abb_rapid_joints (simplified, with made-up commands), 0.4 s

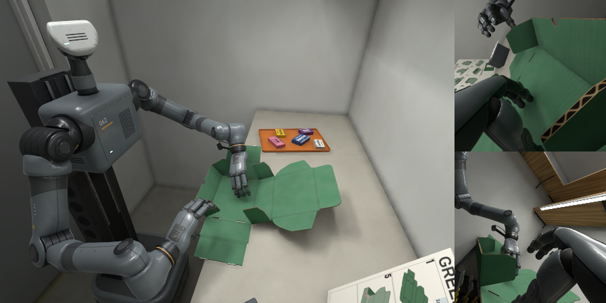R joints -2 27 18 110 114 -78 -68, 484 -213 940, 30 75 -58, 16 56 81, 80, tips 17 -2 123, 28 95 125, 6 95 125, -17 95 121. L joints 35 39 -39 106 67 -61 -48, 579 38 869, 35 -7 -93, 4 100 -6, 82, tips 14 4 123, 28 -94 125, 6 -94 125, -17 -95 121. Torso joints 622. Base. Camera 678 -671 1483, -18 83 -53, 98 20 -3
T_ROB_R: MoveAbsJ [-2.2,26.5,18.1,110.4,114.4,-78.2,-68.2], v10, fine, tool0;
T_ROB_R: g_MoveTo 80.2;
T_ROB_R: Set_thumb [17.0,-1.7,123.5];
T_ROB_R: Set_index [28.0,95.1,124.6];
T_ROB_R: Set_middle [5.6,94.9,124.7];
T_ROB_R: Set_ring [-16.9,95.1,121.2];
T_ROB_L: MoveAbsJ [35.4,39.1,-38.5,106.1,67.2,-61.5,-48.0], v10, fine, tool0;
T_ROB_L: g_MoveTo 81.7;
T_ROB_L: Set_thumb [14.1,4.0,123.2];
T_ROB_L: Set_index [27.9,-94.0,124.5];
T_ROB_L: Set_middle [5.6,-94.4,124.5];
T_ROB_L: Set_ring [-16.9,-95.0,120.8];
Set_torso [622.1];
Set_base [0.0,0.0,0.0];

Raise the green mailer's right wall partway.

T_ROB_R: MoveAbsJ [-4.7,23.4,25.5,100.6,117.9,-82.0,-79.2], v200, fine, tool0;
T_ROB_R: g_MoveTo 80.0;
T_ROB_R: Set_index [27.9,95.2,124.5];
T_ROB_R: Set_middle [5.6,95.1,124.7];
T_ROB_R: Set_ring [-17.0,94.9,121.2];
T_ROB_L: MoveAbsJ [35.2,38.4,-39.3,103.9,68.2,-61.0,-50.0], v30, fine, tool0;
T_ROB_L: g_MoveTo 66.7;
T_ROB_L: Set_thumb [17.0,-0.1,124.2];
T_ROB_L: Set_index [27.9,-95.0,124.6];
T_ROB_L: Set_middle [5.6,-94.1,124.5];
T_ROB_L: Set_ring [-17.1,-94.9,120.8];
Set_torso [621.1];
